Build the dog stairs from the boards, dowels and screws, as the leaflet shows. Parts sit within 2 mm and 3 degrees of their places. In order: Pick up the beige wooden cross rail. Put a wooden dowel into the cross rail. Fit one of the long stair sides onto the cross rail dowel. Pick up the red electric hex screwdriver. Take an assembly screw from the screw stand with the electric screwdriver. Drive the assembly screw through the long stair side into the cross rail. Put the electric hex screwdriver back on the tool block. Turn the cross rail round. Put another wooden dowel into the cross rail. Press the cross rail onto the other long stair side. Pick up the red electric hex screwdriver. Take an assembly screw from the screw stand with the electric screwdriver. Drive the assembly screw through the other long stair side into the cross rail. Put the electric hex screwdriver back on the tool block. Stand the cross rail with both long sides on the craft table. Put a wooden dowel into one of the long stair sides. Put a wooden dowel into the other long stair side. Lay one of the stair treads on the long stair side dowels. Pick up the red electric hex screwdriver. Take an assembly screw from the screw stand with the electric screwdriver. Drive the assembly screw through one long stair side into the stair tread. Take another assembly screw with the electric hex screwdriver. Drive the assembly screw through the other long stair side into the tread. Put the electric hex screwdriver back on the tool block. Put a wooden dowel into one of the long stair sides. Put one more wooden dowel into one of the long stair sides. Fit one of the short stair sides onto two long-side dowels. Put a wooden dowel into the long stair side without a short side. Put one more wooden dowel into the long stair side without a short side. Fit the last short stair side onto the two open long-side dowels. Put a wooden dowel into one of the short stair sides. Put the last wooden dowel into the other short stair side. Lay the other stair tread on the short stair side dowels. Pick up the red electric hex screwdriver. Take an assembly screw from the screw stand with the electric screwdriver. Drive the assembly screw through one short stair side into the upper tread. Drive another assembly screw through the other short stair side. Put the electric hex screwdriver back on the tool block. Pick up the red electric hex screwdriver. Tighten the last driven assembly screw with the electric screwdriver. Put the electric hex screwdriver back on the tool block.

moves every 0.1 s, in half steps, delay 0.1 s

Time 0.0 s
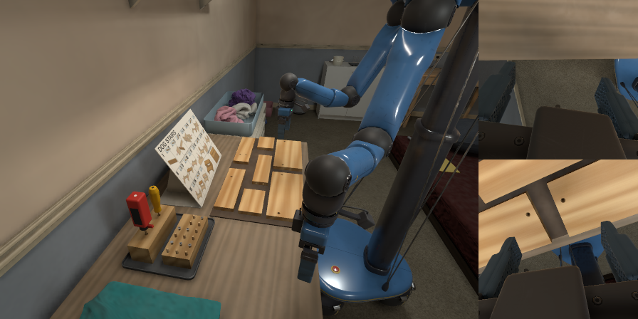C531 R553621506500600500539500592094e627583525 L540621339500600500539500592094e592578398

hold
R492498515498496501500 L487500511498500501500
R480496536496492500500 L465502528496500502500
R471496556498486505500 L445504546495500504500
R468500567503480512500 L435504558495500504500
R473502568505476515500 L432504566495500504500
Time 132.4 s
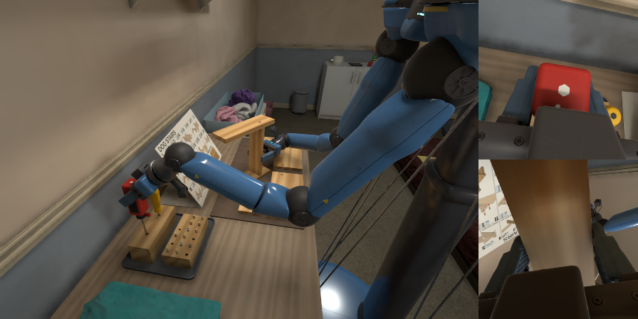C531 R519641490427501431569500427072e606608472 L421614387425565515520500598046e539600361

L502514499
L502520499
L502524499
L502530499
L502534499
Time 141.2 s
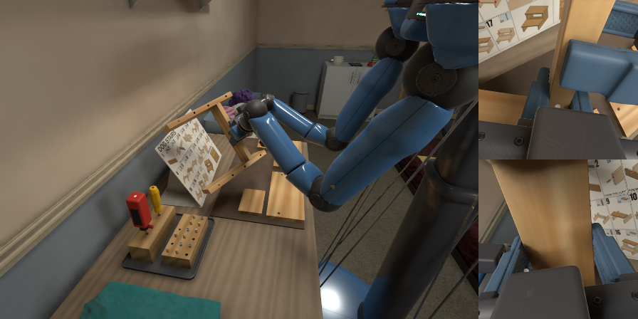C531 R488596469425521437457557570072e597608466 L497610466471575560575478563022e560604378

hold
hold
R502498499500500500514
hold
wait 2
R502500499
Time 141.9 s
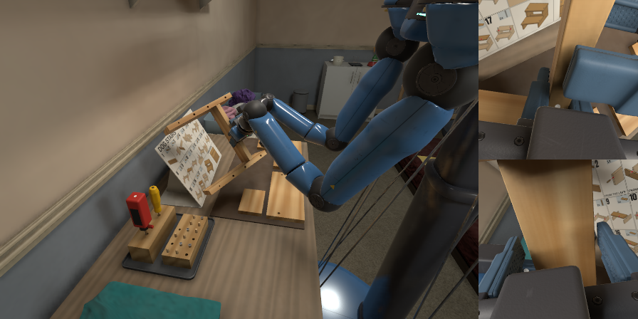C531 R488596469425521438458557570086e597608466 L497611466473575560574477563022e560604378

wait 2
R502498499
R502490499e500492500 L501486497e502492499
R502476499e500478500 L501472497e502478499
R502464499e500464500 L502460499e502464499
R502452499e498458501 L502446499500500504500e501458502
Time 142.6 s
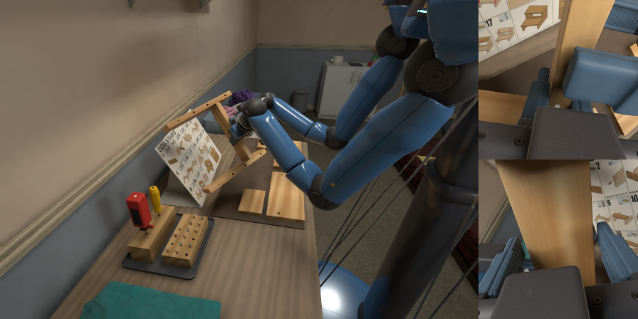C531 R488593470425521437458557570086e597605466 L497608466472575560575477563022e559602378

R502446499e496456502 L501440497e497456504
R502452499e498458501 L501448497e498458501
R502456499e500460500 L502454499e500460500
R502458499e500460500 L502456499e500460500
R500460500e500460500 L501456497e502460499
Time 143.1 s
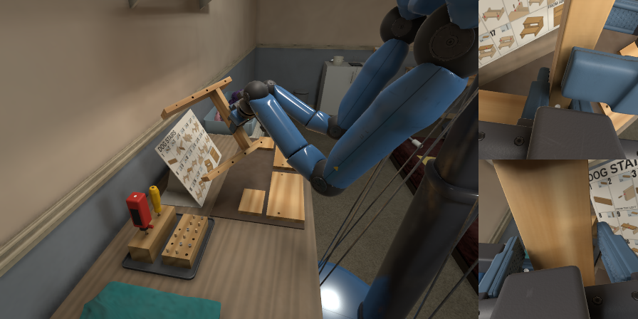C531 R488579470425521437458557570086e597592466 L497593466472575560575478563022e559588379

R502460499e500460500 L501458497e502460499
R501460497e500460500 L502458499e502460499
R502460499e500460500 L502456499e500460500
R502462499e500460500 L501458497e502460499
R502470499e504460498 L501466497e505462496
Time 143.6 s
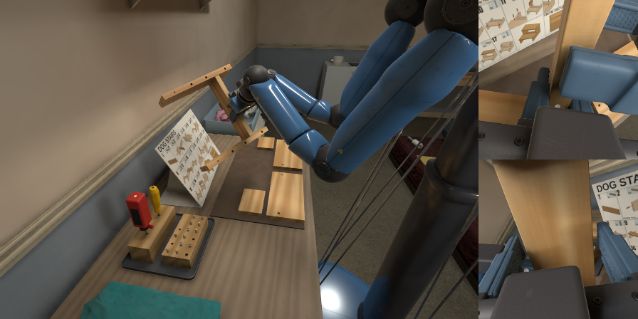C531 R488568470425521437458557570086e597580466 L497583466472575560575478563022e559577378

R502484499e504474498 L502482499e505476496
hold
hold
hold
hold
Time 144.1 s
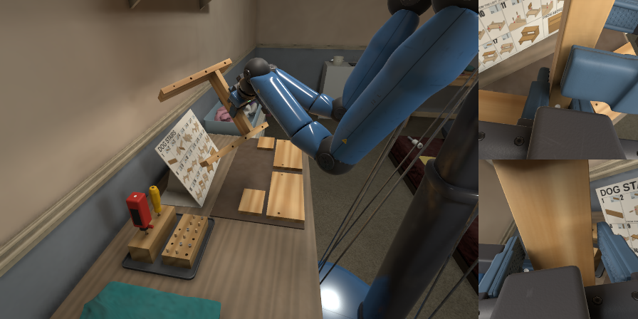C531 R488566470425521437458557570086e597577466 L497580466472575560575478563022e560574378

hold
hold
R522492514 L497518475493504508500
R542488533 L491546449484506512500
R554484543 L491564431477508511500
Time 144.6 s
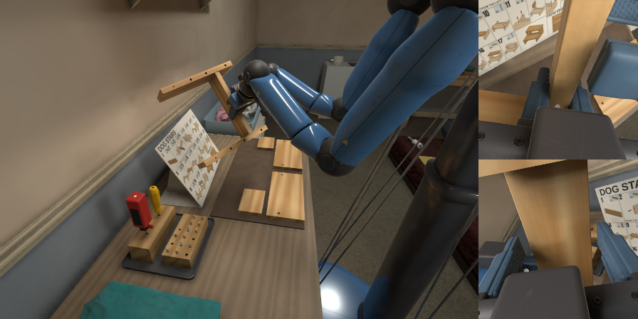C531 R493565473425521438458557571086e599578467 L496585461470577556577485562022e561575375

R556482542 L491568422472512511500
R552486539 L495572416470512512500
R544488532501498502500 L499572414469512510500
R527492518 L502568412470514508500
R509494505500500500500 L506566411472516507500
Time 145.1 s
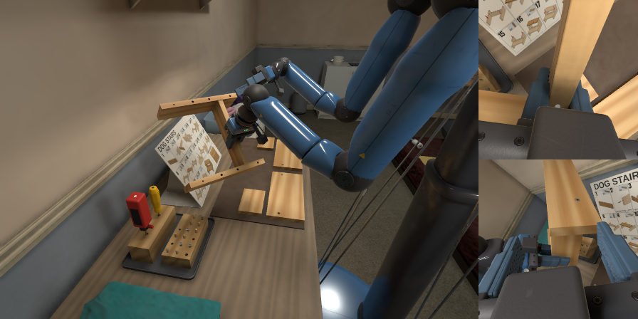C531 R505561483425521437457556570086e603578468 L495606439470588537585507552022e568579365

L511564408471516505500
L516562408471516505500
L520558408472516502500
L525556408471516500500
L529554408471518499500
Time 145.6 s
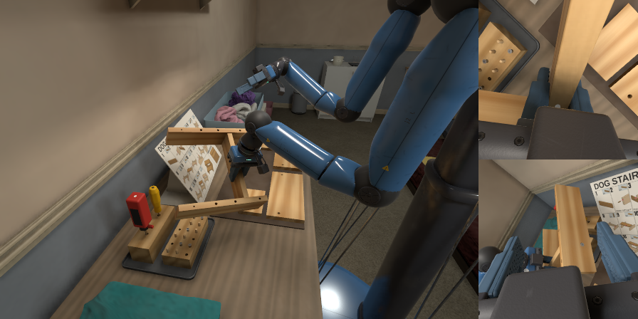C531 R505561483425521437457556571086e603578468 L499624413473595517592520532022e577581355

L536552408472520498500
L538548408473520495500
L543546409474520492500
L547544409476520492500
L552540409475522490500
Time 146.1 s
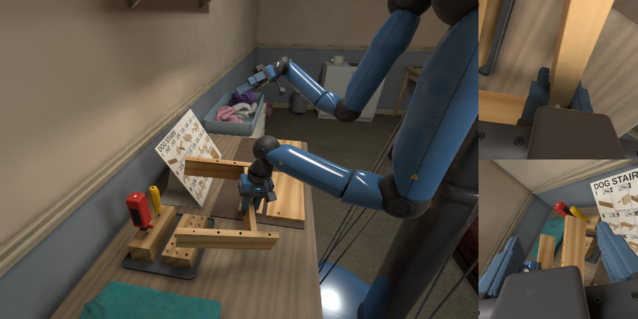C531 R504561483425521437457556571086e603578468 L510639388482598496598519507022e589581347

L555536411475522490500
L559534414476522487500
L561532420480522485500
L558532428482518486500
L538544455489512492500
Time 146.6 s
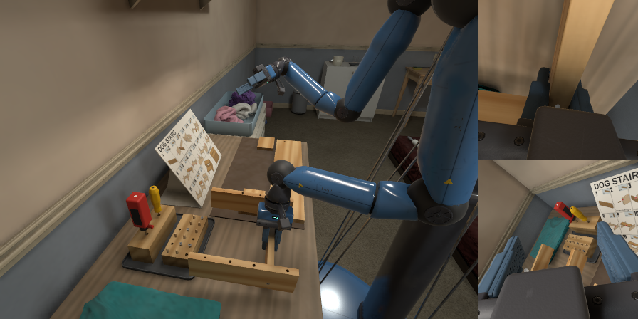C531 R505561483425521437457556571086e603578468 L524648367492597479599505484022e598580342

L516552481496504497500
L505542496500500500500
L501528502
L499520503
L501514502
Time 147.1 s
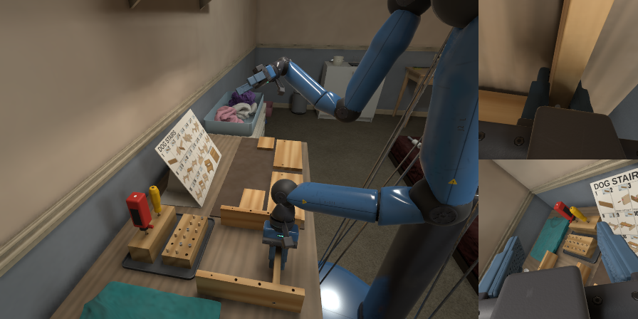C531 R504561483425521437457556571086e603578468 L528660362495597475598501481022e600580342

hold
L500498500
hold
hold
hold
R500500500
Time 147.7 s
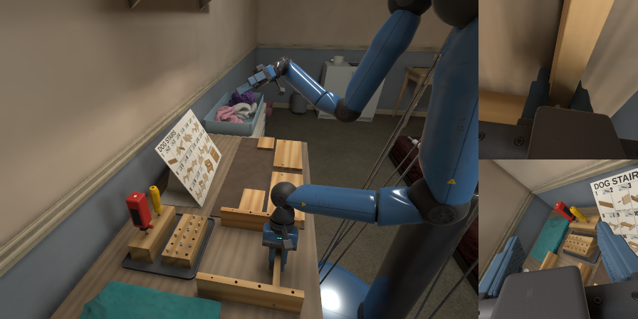C531 R505561483425521437457556571086e603578468 L528662362495597476598500481022e599580343

L500502500500500500520
hold
hold
hold
L500500500
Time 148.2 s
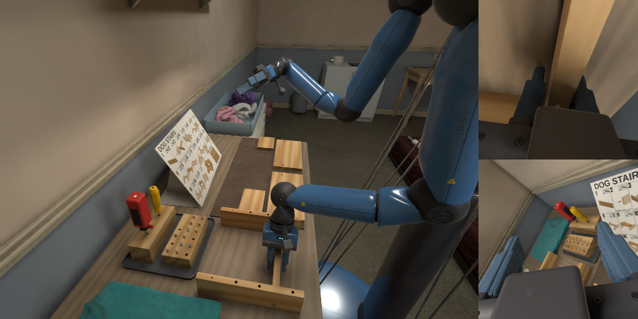C531 R505561483425521437457556571086e603578468 L528662362495597476598500481039e599580343

hold
L502488499
L502470499
L500456500
L500448500
